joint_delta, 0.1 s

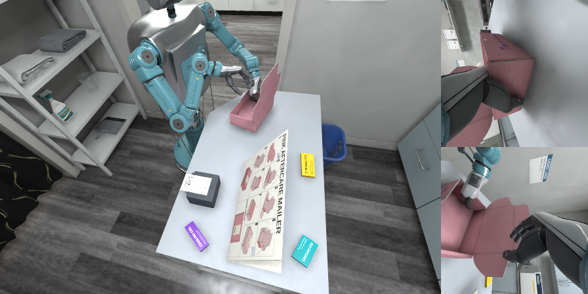R joints 39 13 -25 139 24 -97 -26, 464 -87 245, 65 -10 -76, 40 89 23, 32, tips 15 24 125, 21 70 125, 5 70 126. L joints 25 35 -40 114 38 -48 -59, 494 111 24, 72 3 -69, 0 100 4, 3, tips 16 -36 124, 17 -54 123, 4 -54 123. Torso joints 332. Base. Camera 786 -758 833, -35 48 -81, 86 50 -8

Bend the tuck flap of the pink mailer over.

R586484450463444477681499t500500500i500500500m500499499 L485502498492485531487497t504467483i503518492m501508496 B500500500
